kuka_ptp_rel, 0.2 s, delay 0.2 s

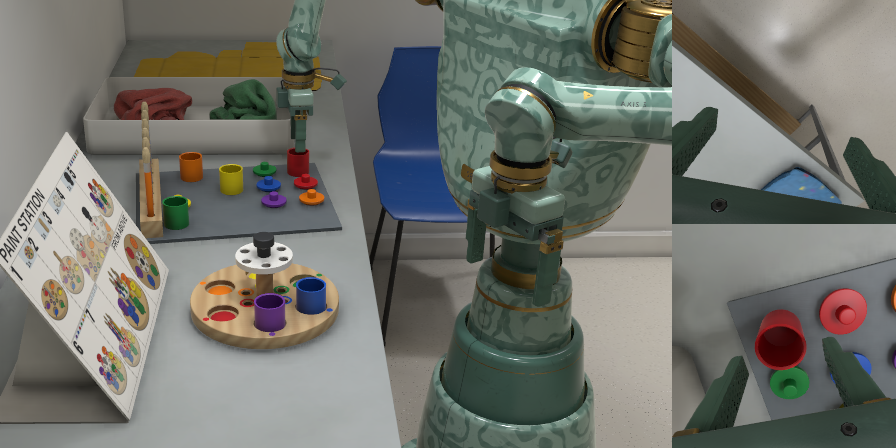R joints 8 110 -69 116 86 -26 49, 170 -537 86, 1 0 -100, 39 92 0, 65. L joints 98 73 -93 113 125 -108 74, 409 370 272, 1 0 -100, 0 100 0, 110. Torso joints 397. Base. Camera 1136 1109 843, -49 -75 -45, -84 54 1

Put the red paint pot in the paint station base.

R: PTP_REL {A1 -0.22, A2 -2.04, A3 -0.01, A4 -1.62, A5 -1.38, A6 -0.14, A7 0.81}
